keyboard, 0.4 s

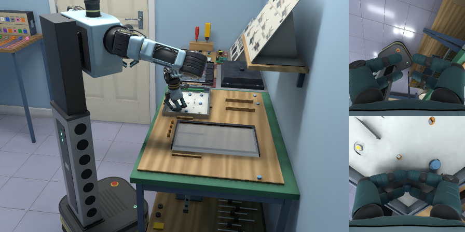R 24 760 1479, 10 99 8, 61 0 -79, 0, tips 19 -6 108, 19 7 108, -19 12 106, -19 -12 106. L -264 665 1848, 0 100 0, 99 0 12, 15, tips 19 16 109, 19 -15 109, -19 -15 109, -19 16 109. Base. Camera 777, 1 47 88, 100 -2 0

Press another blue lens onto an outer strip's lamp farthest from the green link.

R> r1 thumb 0 -2 1 index 0 2 1 ring 0 -2 1
